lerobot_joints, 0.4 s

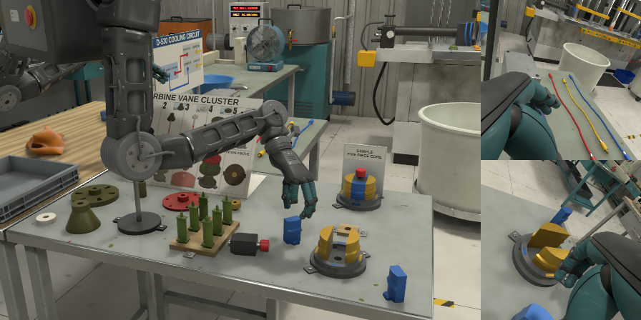R joints -15 5 8 111 -33 -102 87, 320 -431 93, -8 -3 -100, -18 -98 5, 53, tips 15 13 124, 24 81 125, 6 80 125, -10 40 66. L joints -27 17 26 130 60 -56 30, 426 311 287, 33 -72 -61, -91 -41 -1, 96, tips 15 12 123, 21 -106 124, 4 -106 125, -13 -107 122. Torso joints 517. Camera -445 -1099 580, 62 70 -34, 75 -67 -1
{"right_j1.pos": -14.7, "right_j2.pos": 5.4, "right_j3.pos": 7.7, "right_j4.pos": 111.1, "right_j5.pos": -32.9, "right_j6.pos": -101.7, "right_j7.pos": 86.9, "right_grip.pos": 55, "right_thumb_x.pos": 15.1, "right_thumb_y.pos": 12.7, "right_thumb_z.pos": 124.3, "right_index_x.pos": 23.9, "right_index_y.pos": 80.7, "right_index_z.pos": 125.3, "right_middle_x.pos": 6.2, "right_middle_y.pos": 80.4, "right_middle_z.pos": 125.1, "right_ring_x.pos": -9.8, "right_ring_y.pos": 39.9, "right_ring_z.pos": 66.3, "left_j1.pos": -27.0, "left_j2.pos": 17.2, "left_j3.pos": 25.8, "left_j4.pos": 129.9, "left_j5.pos": 59.6, "left_j6.pos": -55.5, "left_j7.pos": 29.6, "left_grip.pos": 100, "left_thumb_x.pos": 15.0, "left_thumb_y.pos": 12.0, "left_thumb_z.pos": 123.1, "left_index_x.pos": 21.1, "left_index_y.pos": -105.6, "left_index_z.pos": 124.2, "left_middle_x.pos": 4.0, "left_middle_y.pos": -106.2, "left_middle_z.pos": 125.3, "left_ring_x.pos": -12.6, "left_ring_y.pos": -106.9, "left_ring_z.pos": 121.5, "t1.pos": 517.0}

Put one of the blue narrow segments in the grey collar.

{"right_j1.pos": -14.7, "right_j2.pos": 2.2, "right_j3.pos": 9.2, "right_j4.pos": 112.0, "right_j5.pos": -32.8, "right_j6.pos": -101.4, "right_j7.pos": 91.6, "right_grip.pos": 55, "right_thumb_x.pos": 15.1, "right_thumb_y.pos": 12.8, "right_thumb_z.pos": 124.3, "right_index_x.pos": 23.9, "right_index_y.pos": 80.6, "right_index_z.pos": 125.3, "right_middle_x.pos": 6.1, "right_middle_y.pos": 80.3, "right_middle_z.pos": 125.0, "right_ring_x.pos": -9.8, "right_ring_y.pos": 39.9, "right_ring_z.pos": 65.5, "left_j1.pos": -27.0, "left_j2.pos": 17.2, "left_j3.pos": 25.8, "left_j4.pos": 129.9, "left_j5.pos": 59.6, "left_j6.pos": -55.5, "left_j7.pos": 29.6, "left_grip.pos": 100, "left_thumb_x.pos": 15.0, "left_thumb_y.pos": 12.0, "left_thumb_z.pos": 123.1, "left_index_x.pos": 21.1, "left_index_y.pos": -105.6, "left_index_z.pos": 124.2, "left_middle_x.pos": 4.0, "left_middle_y.pos": -106.2, "left_middle_z.pos": 125.3, "left_ring_x.pos": -12.6, "left_ring_y.pos": -106.9, "left_ring_z.pos": 121.5, "t1.pos": 517.0}
